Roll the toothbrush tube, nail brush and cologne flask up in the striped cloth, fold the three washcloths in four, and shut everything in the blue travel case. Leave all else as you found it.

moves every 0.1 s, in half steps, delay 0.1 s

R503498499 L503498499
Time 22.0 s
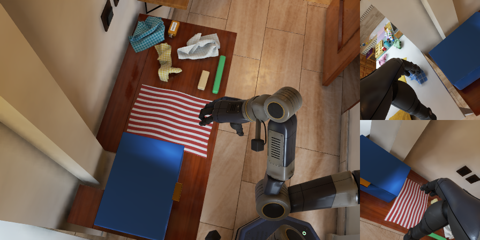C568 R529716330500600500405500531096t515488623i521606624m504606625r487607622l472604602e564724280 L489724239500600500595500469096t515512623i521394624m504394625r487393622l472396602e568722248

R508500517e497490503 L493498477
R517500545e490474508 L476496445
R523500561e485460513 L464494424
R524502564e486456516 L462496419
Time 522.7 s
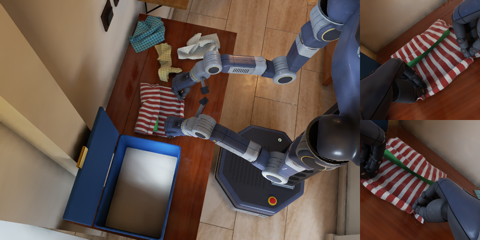C568 R501803396500599485400500501000t513547623i522548625m501550625r487547622l472549609e602771412 L496803363505599513596499471000t514457624i520447626m503449625r488453622l472451610e586772314

Rt505528486i497483492
hold
Rm501490495
hold
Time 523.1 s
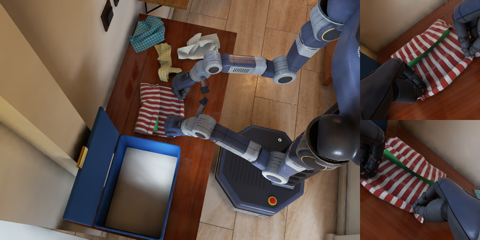C568 R501803396500599485400500501000t514548623i522549625m503552626r487547622l472549609e602771412 L496803362505599513596499471000t514457624i520447626m503449625r488453622l472451610e586772314

hold
R502506501m502489495
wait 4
R499496502498500504500 L500496500501500503500
R496486505499500508500 L500488500502500505500
R495476506500500509500 L499480502502500505500
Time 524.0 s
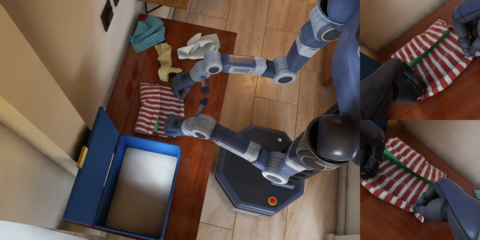C568 R501803396499599484400499501000t514549623i522548625m503553626r487547622l472549609e602771412 L496803362504599513596500471000t514457624i520447626m503449625r488453622l472451610e586772314

R496472505500500509500t504518491i497487494m501490495 L497474501501500507500t504476489i500515494m501506497
R487468505498500510500t503510496i498492497m501491496 L490470502501500507500t503484494i500511496m501504498
R478462505497500512500t503508497 L485470504502500505500t502485494i500510496
R475458506499500513500 L480468504504500506500
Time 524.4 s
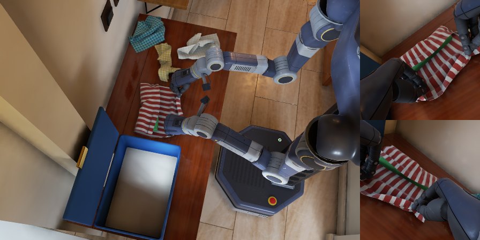C568 R498797398492598484400492501000t514550622i524547625m503554628r487547622l472549609e602771412 L494798363499599514596505471000t515457624i522448626m504448625r488453622l472451610e586772314

R473458507500498511500 L479468503503500508500
R468464507500498511500 L473470505501500507500
R465470508499500513500 L469476506501500507500
R463474509497500512500 L468478507501500507500
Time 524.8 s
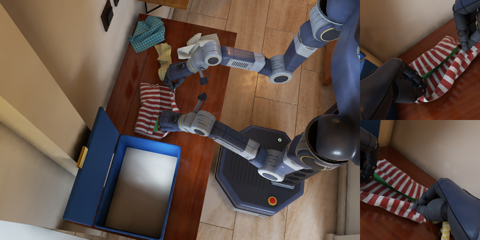C568 R491788399484597483401484501000t513549623i522548625m503554628r487547622l472549609e598770412 L489791364495599516595510471000t515457624i522448626m504448625r488453622l472451610e582772316

R464474508498500510500 L470478508502500505500
R480484504499500506500 L480486504
L496496500501500503500
hold
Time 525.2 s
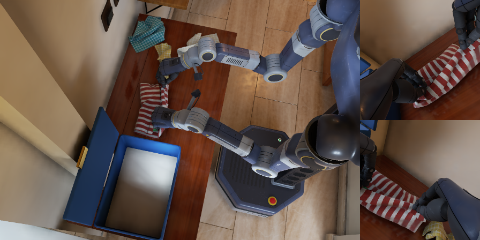C568 R484783401477596481403477501000t513549623i522548625m503554628r487547622l472549609e593769413 L482787366491598517595514471000t515457624i522448626m504448625r488453622l472451610e577771319

R503498499
hold
hold
R482498505500500504500 L486496502501500503500
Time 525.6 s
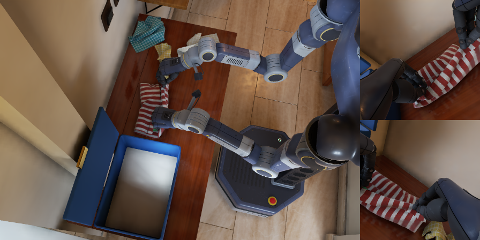C568 R484783401477596481403477501000t513549623i522548625m503554628r487547622l472549609e593769413 L482787366490598517595515471000t515457624i522448626m504448625r488453622l472451610e577771318

R465496508499500508500 L469494506
R460496510499500508500 L464494508502500505500
R460498510499500508500 L464494508502500505500
R463504509499500508500 L464500508502500505500
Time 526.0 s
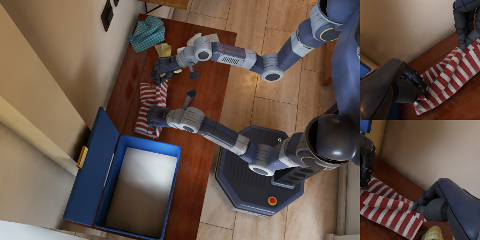C568 R477783403473594481404473501000t513549623i522547625m503554628r487547622l472549609e589768413 L476787367488598518594517471000t515457624i522448626m504448625r488453622l472451610e574770320

R465512508499502506500 L465506508
R465518508500502504500 L466508507501500503500
R465520508500500504500 L464510506501500503500
R471524506t504509496 L469514506501500503500
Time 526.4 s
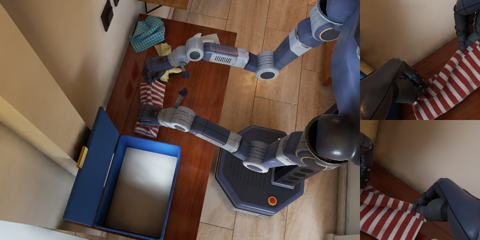C568 R468785405469593480405468502000t513549623i522547625m503554628r487547622l472549609e584766414 L468788369486597519594519471000t515457624i522448626m504448625r488453622l472451610e568768322

R476526504 L475516506
R480528504 L478516505
R482526505 L478516505
R488522503 L485514504
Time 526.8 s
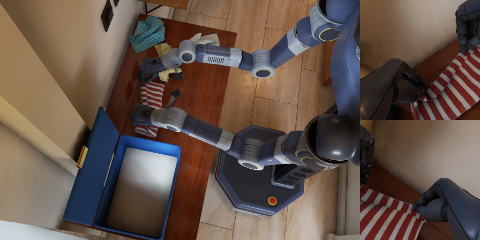C568 R462792406468593480405467501000t513549623i521547625m503554628r487547622l472549609e580764415 L461792370485597520594520471000t515457624i522448626m504448625r488453622l472451610e564766324

R493518501 L490510502
R496516500 L493510501
R496514500 L493508501
R497508501 L497506501
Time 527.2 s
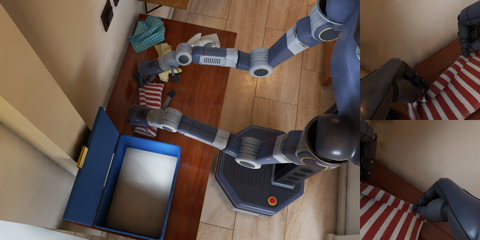C568 R459796407468593480406467501000t513549623i521547625m503554628r487547622l472549609e578763415 L458795371485597520594520471000t515457624i522448626m504448625r488453622l472451610e562765325

hold
hold
L503498499
hold
hold
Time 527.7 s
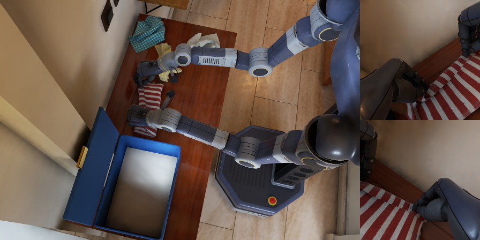C568 R459798407468593480406467501000t513549622i521547625m503554628r487547622l472549609e578763415 L457796371485597520594521471000t515457624i522448626m504448625r488453622l472451610e561765325

R503498499
R503496497 L503498499
hold
hold
hold
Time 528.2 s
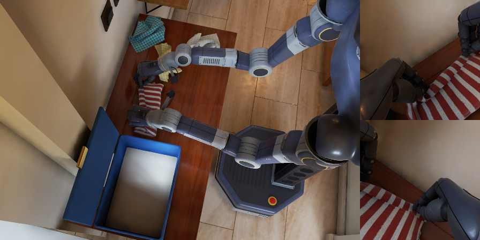C568 R459797407468593480406467501000t513549622i521547625m503554628r487547622l472549609e578763415 L457795371485597520594521471000t515457624i522448626m504448625r488453622l472451610e561765325

R495502502500500504500 L495502502500500504500
R490506502 L488506503502498510500
R490508502498502504500 L486508502504498511500
R489506504500502504500 L488508501504498511500
